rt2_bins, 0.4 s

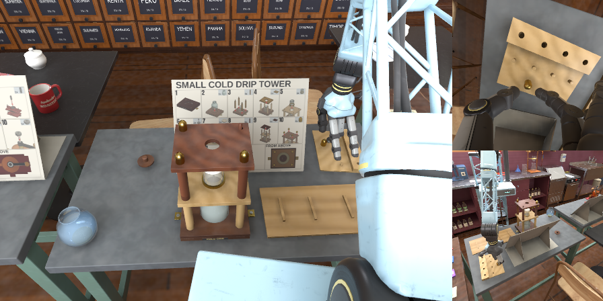R 788 -85 64, 0 0 -100, -93 -37 0, 30, tips 0 -28 175, 30 124 157, 0 25 178, -30 123 158. Camera -33 167 765, 70 9 -71, 13 -99 1

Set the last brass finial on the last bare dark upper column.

0 127 128 115 128 128 128 205 128 128 128 128 128 128 128 128 128 128 128 128
